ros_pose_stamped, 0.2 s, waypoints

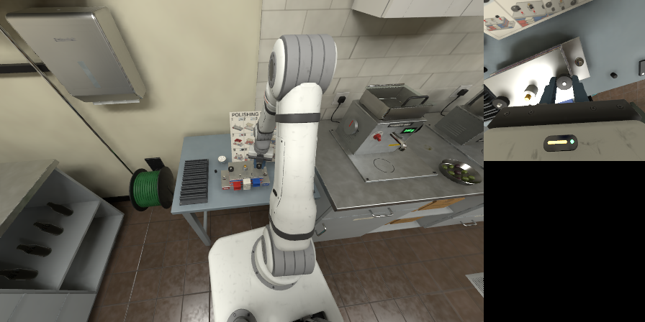R 470 -72 969, -1 0 -100, -40 -92 0, 28. Base. Camera -2 132 1620, 62 -15 -77, -23 -97 0
pose: {position: {x: 0.4696, y: -0.0722, z: 0.9686}, orientation: {x: 0.979, y: -0.204, z: -0.004, w: 0.001}}
gripper: {position: 0.0277}
base: {forward: 0.0000, left: 0.0000, turn_left: 0.000}

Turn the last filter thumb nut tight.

pose: {position: {x: 0.4697, y: -0.0722, z: 0.9694}, orientation: {x: 0.934, y: -0.357, z: -0.002, w: 0.001}}
gripper: {position: 0.0000}
base: {forward: -0.0002, left: 0.0000, turn_left: 0.000}
